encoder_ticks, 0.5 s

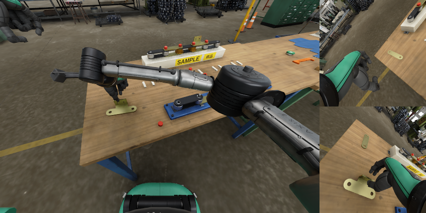R joints 92 -4 -83 85 44 -90 78, 492 183 63, 1 0 -100, 99 14 1, 22, tips 15 28 124, 23 66 125, 6 65 125, -10 41 66, -22 39 59. L joints 111 74 -70 93 83 -84 17, 547 407 261, 0 0 -100, -100 1 0, 29, tips 17 -16 107, 17 -77 108, 6 -44 74, -10 -40 66, -21 -40 60. Torso joints 198. Base. Head 0 40. Camera 162 0 389, 64 0 -77, 0 -100 0
3095,2001,1106,3015,2549,1027,2930,22,15,28,124,23,66,125,6,65,125,-10,41,66,-22,39,59,3310,2889,1251,3101,2990,1088,2246,29,17,-16,107,17,-77,108,6,-44,74,-10,-40,66,-21,-40,60,198,0,0,2048,2049,2503

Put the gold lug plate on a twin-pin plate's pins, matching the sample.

3102,2009,1051,3014,2563,1074,2959,23,15,28,124,23,66,125,6,65,125,-10,41,66,-21,39,59,3309,2890,1250,3102,2990,1089,2247,29,16,-16,107,17,-77,108,6,-44,74,-10,-40,66,-21,-40,60,198,0,0,2048,2049,2503
